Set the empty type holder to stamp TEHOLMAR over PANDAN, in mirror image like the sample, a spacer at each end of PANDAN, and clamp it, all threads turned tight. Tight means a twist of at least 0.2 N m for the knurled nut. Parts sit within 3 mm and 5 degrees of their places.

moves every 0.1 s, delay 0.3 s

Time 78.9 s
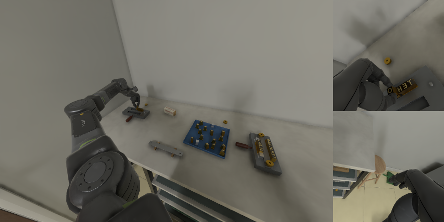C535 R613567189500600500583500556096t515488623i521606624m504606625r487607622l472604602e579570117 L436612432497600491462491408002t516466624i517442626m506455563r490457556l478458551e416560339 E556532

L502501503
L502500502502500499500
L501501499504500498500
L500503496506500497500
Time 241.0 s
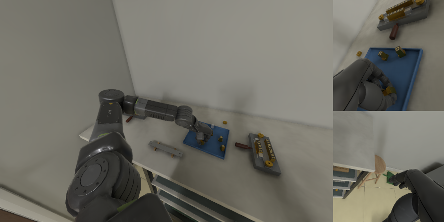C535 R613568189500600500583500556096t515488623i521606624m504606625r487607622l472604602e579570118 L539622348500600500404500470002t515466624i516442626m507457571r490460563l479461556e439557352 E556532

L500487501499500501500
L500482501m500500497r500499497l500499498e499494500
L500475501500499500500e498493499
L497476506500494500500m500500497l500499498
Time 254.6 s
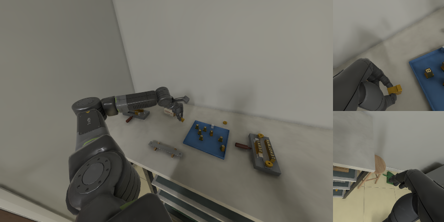C535 R613568189500600500583500556096t515488623i521606624m504606625r487607622l472604602e579571118 L515609385509599495456500410003t515466624i516442625m507455563r490458556l478458551e423560344 E556532

L501500500514509523500
L501501500515509522500
L501501499515509522500
L500503499515508521500e522495510
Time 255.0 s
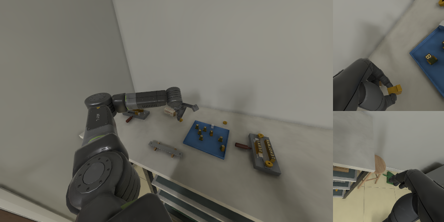C535 R613568189500600500583500556096t515488623i521606624m504606625r487607622l472604602e579571118 L513609386475595517444500417003t515466624i516442625m507455563r490458556l478458551e432559349 E556532

L500504499516508521500
L499507499516508519500
L499512499513507516500
L499513499509505511500
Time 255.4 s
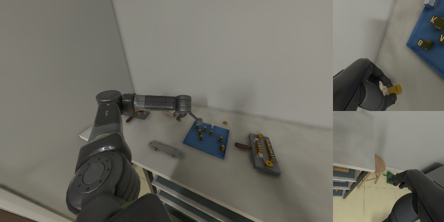C535 R613568189500600500583500556096t515488623i521606624m504606625r487607622l472604602e579571118 L512609387455581537436500423003t515466624i516442625m507455563r490458556l478458551e440557353 E556532

L499510500506503507500
L500510500
L500512500
L500513500
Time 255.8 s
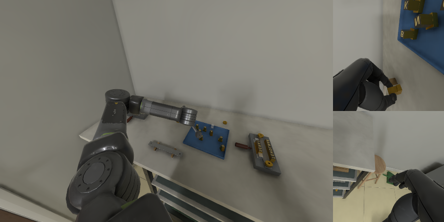C535 R613568189500600500583500556096t515488623i521606624m504606625r487607622l472604602e579571118 L512613387446566552431499428003t515466624i516442625m507455563r490458556l478458551e445559354 E556532

L500512500
L500509500
L500506500
hold
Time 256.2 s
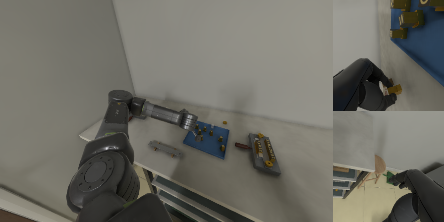C535 R613568189500600500583500556096t515488623i521606624m504606625r487607622l472604602e579571118 L512618387445566552431500428003t515466624i516442625m507455563r490458556l478458551e447560355 E556532

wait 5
L499500500
hold
Lt503486496i502513496r500499499l500500499
L500499500
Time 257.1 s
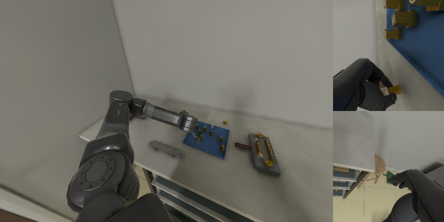C535 R613568189500600500583500556096t515488623i521606624m504606625r487607622l472604602e579571118 L512619387445566552431499428003t515466624i516442625m507455563r490458556l478458551e447561355 E556532

hold
hold
L500502500
L500504500
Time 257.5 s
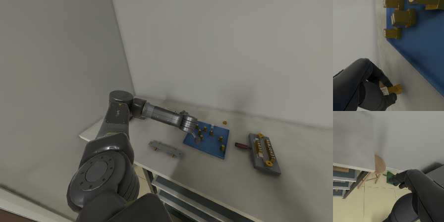C535 R613568189500600500583500556096t515488623i521606624m504606625r487607622l472604602e579571118 L511620387445566552431499428002t516465624i516442626m507455562r490457556l478458551e447561355 E556532

L500505500
L500504500
L500503500
L500502500
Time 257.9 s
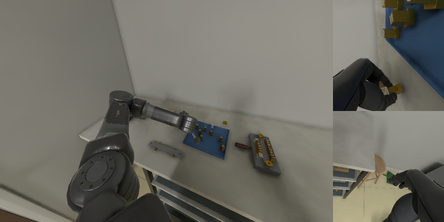C535 R613568189500600500583500556096t515488623i521606624m504606625r487607622l472604602e579571118 L511621387445566552431500428002t516465624i516442626m507455562r490457556l478458551e447561355 E556532

hold
L500500501
L500500501500500500500
Lt501487496i502514495
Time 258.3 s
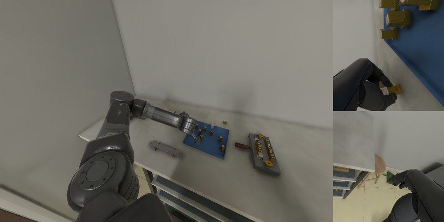C535 R613568189500600500583500556096t515488623i521606624m504606625r487607622l472604602e579571118 L511621387445565552431500428002t516465624i516442626m507455562r490457556l478458551e448561355 E556532

L500500500
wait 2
Lt501490497i502511496
Lt500497499i500504499
Lt500501500i500499500
Lt500501500i500499500
Lt500502500i500498500
Lt500502500i499498500
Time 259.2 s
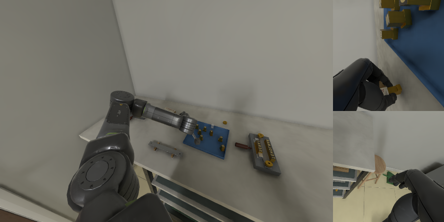C535 R613568189500600500583500556096t515488623i521606624m504606625r487607622l472604602e579571118 L511621387445565552431500428004t515467624i515440626m507455562r490457556l478458551e448561355 E556532

Lt500506500i499494500m500500502r500501502l500501501
hold
Lt500503500i500496499m500501507r500500505l500501504
Lm500501508r500501504l501502505
Lr500501507l501501506
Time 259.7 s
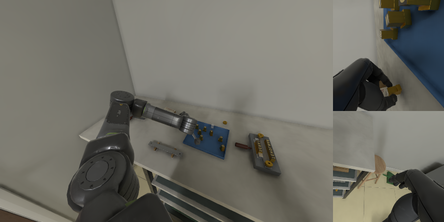C535 R613568189500600500583500556096t515488623i521606624m504606625r487607622l472604602e579571118 L511621387445566552431500428010t515471624i515436626m507455563r490458556l478459551e448561355 E556532

Lm499499503
L500499500m499500502r500501504l501500503
Lr500500502
Lr500500501
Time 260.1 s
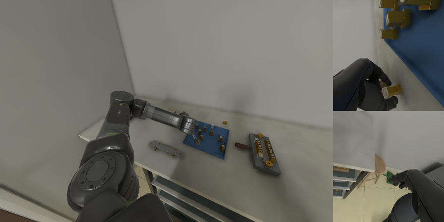C535 R613568189500600500583500556096t515488623i521606624m504606625r487607622l472604602e579571118 L511621387445565552431500428013t515472624i515433625m507456571r490459563l478461557e447561355 E556532

Lm500500502l500500501
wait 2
L500495500t500499500
L500489500t501495499i501504499m500500499r500500499l500500499
L500480501499500499500t500498500i500501500m500501500r500501500l501500500
L499476501497500497500t500498500i500501500m500501500
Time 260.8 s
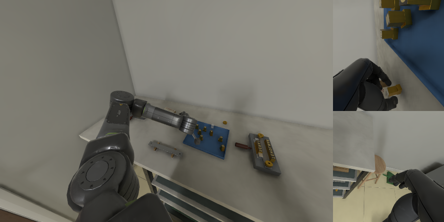C535 R613568189500600500583500556096t515488623i521606624m504606625r487607622l472604602e579571118 L511621387445565552431500428013t515472624i515433625m506456574r490459566l478461560e447561355 E556532

L499477502494500493500t500494499i500505499m500500499r500500499l500500499
L498483502490500489500t500501500i499500500m500499500r500499500l500500501
L497490504486500485500t500498500i500501500l500501500
L495495504483500483500t501495499i501505499m500500499r500500499l500500499
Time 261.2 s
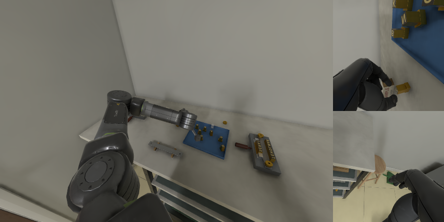C535 R613568189500600500583500556096t515488623i521606624m504606625r487607622l472604602e579571118 L511614387447568551431500428009t515469624i516435625m506457574r490460566l479461560e443559354 E556532

L495497505482500481500t500501500i500499500m500500501r500500501l501500500
L495498505482500481500t500504501i499499501r500500501
L496498505482500481500r500500501l500500501
L496498505482500481500
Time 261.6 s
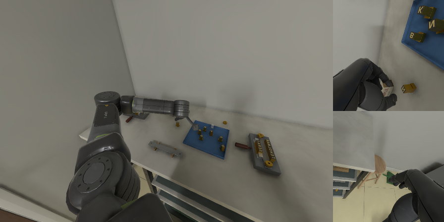C535 R613568189500600500583500556096t515488623i521606624m504606625r487607622l472604602e579571118 L510611388463586535431500428003t516465623i516439624m506456573r490460565l478461559e431559349 E556532

L496498504484499482500
L497499504486499485500
L498500503490500490500
L499500502494500494500
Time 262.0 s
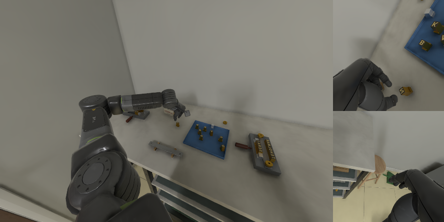C535 R613568189500600500583500556096t515488623i521606624m504606625r487607622l472604602e579571118 L510611388487598512430500428009t515470625i515436626m506456574r490460566l478461560e422560343 E556532

hold
hold
hold
hold
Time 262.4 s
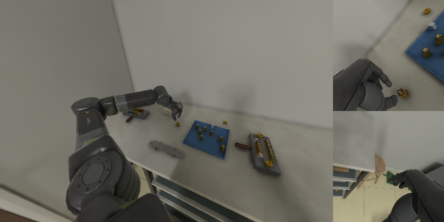C535 R613568189500600500583500556096t515488623i521606624m504606625r487607622l472604602e579571118 L509611389500600500431500428009t515470625i515436626m506456574r490460566l478461560e420561342 E556532

hold
L502500499
hold
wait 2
L500498500500497500500
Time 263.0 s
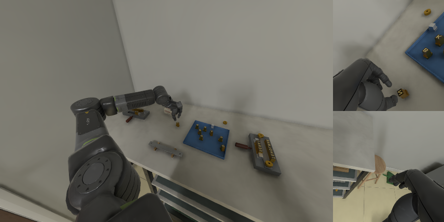C535 R613568189500600500583500556096t515488623i521606624m504606625r487607622l472604602e579571118 L510611389500600500431500428009t515470625i515436626m506456574r490460566l478461560e420560342 E556532

L500496500500493500500
L501495500500485500500
L501495499500477500500
L501497498500469500500
L501498498500463500500
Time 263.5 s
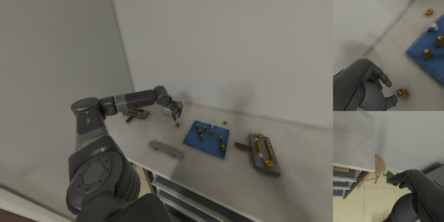C535 R613568189500600500583500556096t515488623i521606624m504606625r487607622l472604602e579571118 L509610389500600500436500423009t515470625i515436626m506456574r490460566l478461560e421560342 E556532

L501499499500460500500
L501499499500459500500
L501500499500460501500e533494518
L501500498500460501500
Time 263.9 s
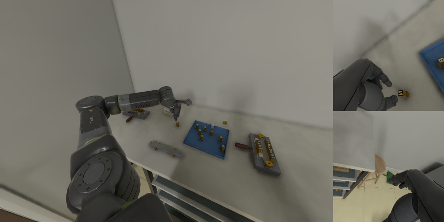C535 R613568189500600500583500556096t515488623i521606624m504606625r487607622l472604602e579571118 L510609388500600500474500403009t515470625i515436626m506456574r490460566l478461560e427559346 E556532

L501500498500460501500
L500502498500460500500e535494513
L500504499500464500500
L500505499500469500500
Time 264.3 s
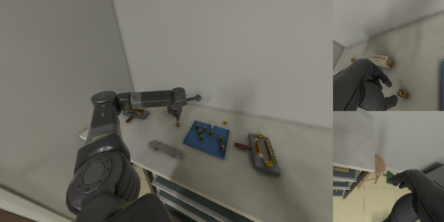C535 R613568189500600500583500556096t515488623i521606624m504606625r487607622l472604602e579571118 L510610387500600500528500404009t515470625i515436626m506456574r490460566l478461560e440558352 E556532

L501506499500479501500
L500505499500488501500
L500503500500495500500
hold
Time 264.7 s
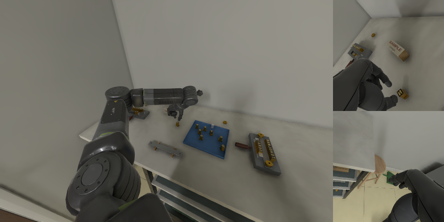C535 R613568189500600500583500556096t515488623i521606624m504606625r487607622l472604602e579570118 L509611387500600500568500427009t515470625i515436626m506456574r490460566l478461560e450556355 E556532

hold
hold
L501503501
L502508502
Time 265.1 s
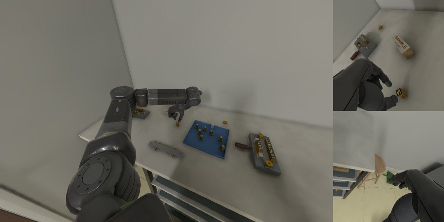C535 R613568189500600500583500556096t515488623i521606624m504606625r487607622l472604602e579570118 L509612387500600500573500432009t515470625i515436626m506456574r490460566l478461560e451557356 E556532

L502511502
L502512502
L502512502
L501512501
L500509500
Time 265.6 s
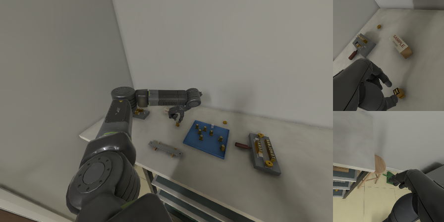C535 R613568189500600500583500556096t515488623i521606624m504606625r487607622l472604602e579570118 L510616387500600500573500432009t515470625i515436626m506456574r490460566l478461560e452557356 E556532

L500505500
L500502500
hold
hold
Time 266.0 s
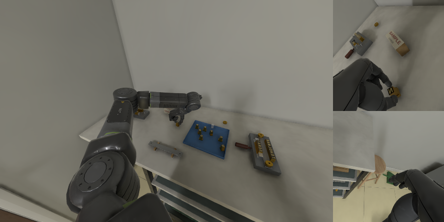C535 R613568189500600500583500556096t515488623i521606624m504606625r487607622l472604602e579570118 L510620388500600500573500432009t515470625i515436626m506456574r490460566l478461560e453559356 E556532

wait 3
L499499500
hold
hold
L500499500
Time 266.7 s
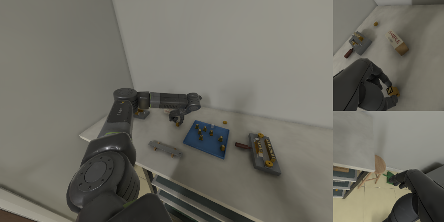C535 R613568189500600500583500556096t515488623i521606624m504606625r487607622l472604602e579570118 L510620388500600500573500432009t515470625i515436626m506456574r490460566l478461560e453559356 E556532

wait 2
Lt500494500i501506500
hold
Lt500494500i501506500
Lt500498499i500502499
Lt500493498i501507498m500500499r500500499l501500499
